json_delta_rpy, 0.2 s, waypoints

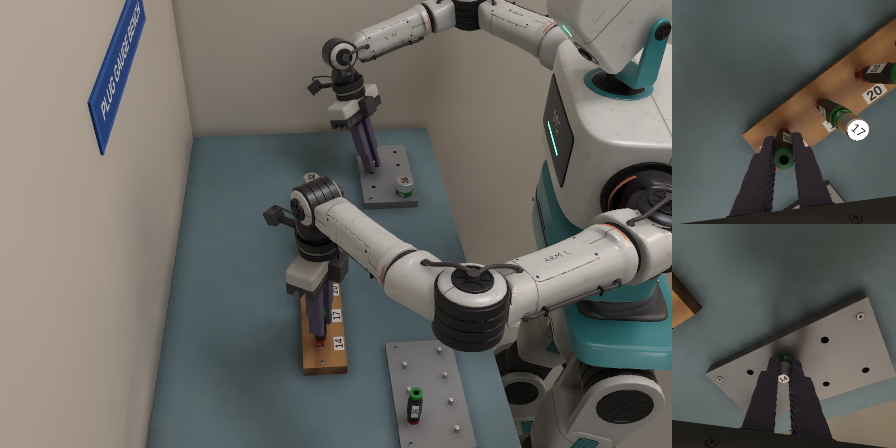R 444 -319 43, -30 17 -94, -50 -87 0, 13. L 511 190 77, 0 0 -100, -36 -93 0, 19. Base. Camera 417 1013 991, 6 -76 -65, -100 -8 0

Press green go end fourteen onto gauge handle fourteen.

{"right": {"position": {"x": 0.8, "y": 0.1, "z": -0.6}, "rotation": {"roll": -0.1, "pitch": 0.2, "yaw": 0.0}, "grip": 0.00}, "left": {"position": {"x": -0.1, "y": 0.1, "z": -14.9}, "rotation": {"roll": -0.2, "pitch": 0.0, "yaw": 0.0}, "grip": 0.07}}
